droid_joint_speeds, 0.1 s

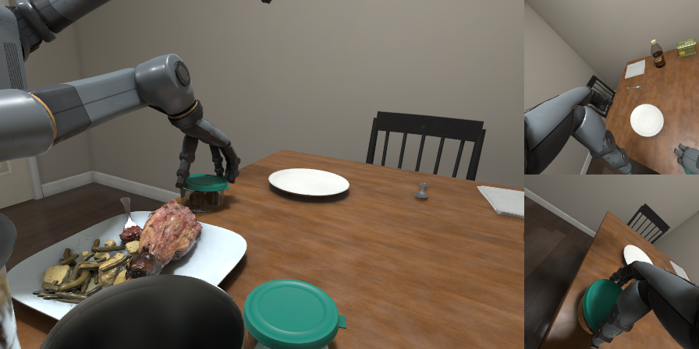R joints 28 66 -37 131 52 -69 32, 508 -161 60, -6 -6 -100, 86 50 -8, 96, tips 17 -11 123, 29 101 125, 6 102 125, -17 95 121. L joints 118 32 -67 54 -100 92 -133, 602 -73 433, 0 0 -100, -100 0 0, 96, tips 17 13 122, 29 -106 123, 6 -107 125, -18 -107 121. Torso joints 522. Camera 422 -839 294, 29 91 -31, 96 -29 4

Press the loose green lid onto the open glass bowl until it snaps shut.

[-0.07, 0.07, 0.04, 0.06, 0.01, 0.02, 0.00, 0.16, 0.000, 0.000, 0.000, 0.000, 0.000, 0.000, 0.000, 0.000, 0.000, 0.000, 0.000, 0.000, 0.00, 0.00, 0.00, 0.00, 0.00, 0.00, 0.00, 0.00, 0.000, 0.000, 0.000, 0.000, 0.000, 0.000, 0.000, 0.000, 0.000, 0.000, 0.000, 0.000, 0.000]
